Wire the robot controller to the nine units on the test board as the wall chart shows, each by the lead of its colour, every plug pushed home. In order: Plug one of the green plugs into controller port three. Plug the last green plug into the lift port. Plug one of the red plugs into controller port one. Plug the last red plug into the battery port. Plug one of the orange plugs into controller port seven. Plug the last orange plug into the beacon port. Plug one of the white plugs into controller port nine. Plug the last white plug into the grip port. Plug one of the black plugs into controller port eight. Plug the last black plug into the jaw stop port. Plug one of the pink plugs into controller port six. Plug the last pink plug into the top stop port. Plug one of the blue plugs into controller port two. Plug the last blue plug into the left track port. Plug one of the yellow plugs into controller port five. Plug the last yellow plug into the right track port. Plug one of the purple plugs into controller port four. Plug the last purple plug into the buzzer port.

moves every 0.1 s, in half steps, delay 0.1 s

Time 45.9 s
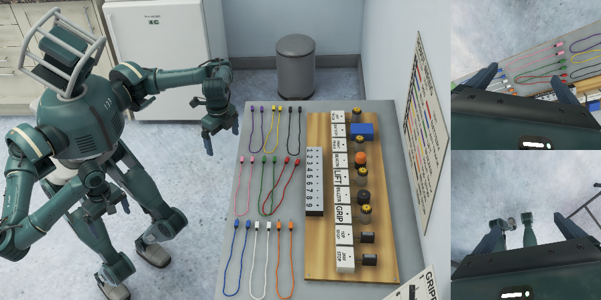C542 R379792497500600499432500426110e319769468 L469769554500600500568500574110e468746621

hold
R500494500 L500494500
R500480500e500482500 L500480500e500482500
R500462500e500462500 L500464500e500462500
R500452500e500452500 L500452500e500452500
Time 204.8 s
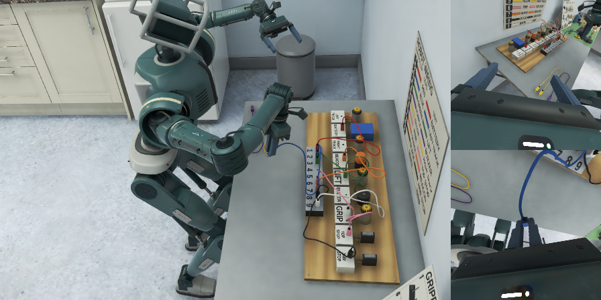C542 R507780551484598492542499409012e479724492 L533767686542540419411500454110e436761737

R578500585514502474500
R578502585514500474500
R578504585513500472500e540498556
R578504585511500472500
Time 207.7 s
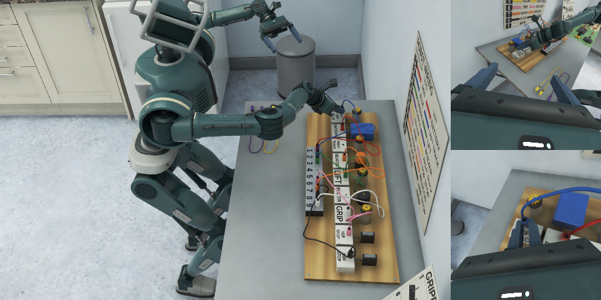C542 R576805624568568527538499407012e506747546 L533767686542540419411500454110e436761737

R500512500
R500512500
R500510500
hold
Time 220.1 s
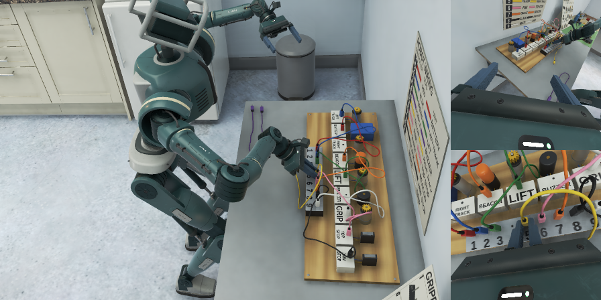C542 R542809549567574491487500401012e477747488 L532767686542540419411500454110e436761737

R500508500
R500498500
R500496500
hold
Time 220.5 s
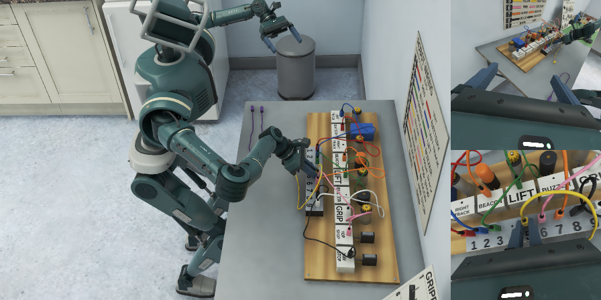C542 R542809549566575491487500401012e477747488 L533767686542540419411500454110e436761737

hold
hold
hold
hold
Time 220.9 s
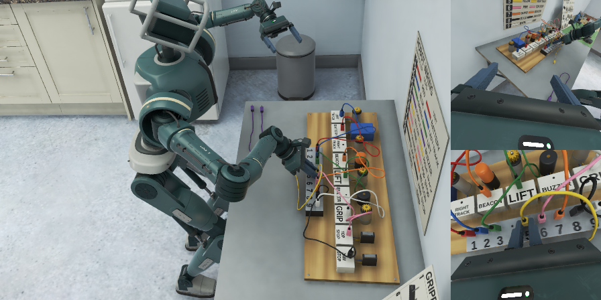C542 R542809549566575491487500401012e477747488 L533767686542540419411500454110e436761737

hold
R500496500499500498514
R500498500499500498511
hold
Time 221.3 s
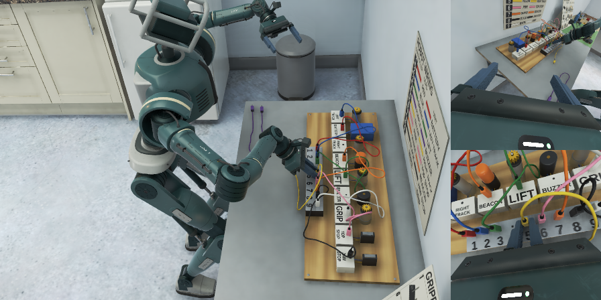C542 R542808549566574491487500401019e477747488 L533767686542540419411500454110e436761737

hold
R498500501
R492488500
R484474502
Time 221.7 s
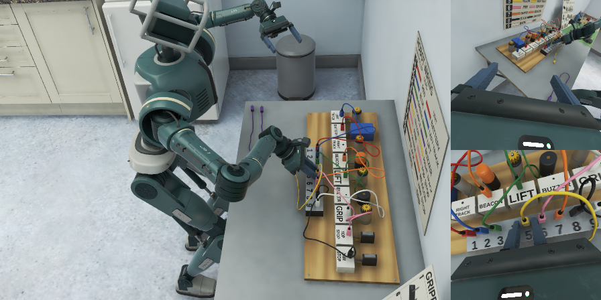C542 R542808549566575491487500401023e477747488 L533767686542540419411500454110e436761737

R476460502
R472454503503502503504
R476458502509508512500
R480466503518516522500
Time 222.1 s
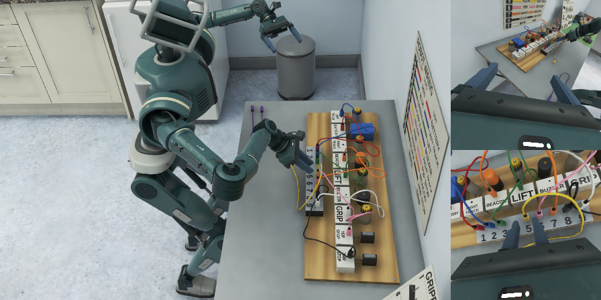C542 R537800549565576492486501401027e475744487 L533767686542540419411500454110e436761737

R480466503526522528500e495470497 Le500502500
R479462506530526534500
R476460510532528537500
R472466520535530538500
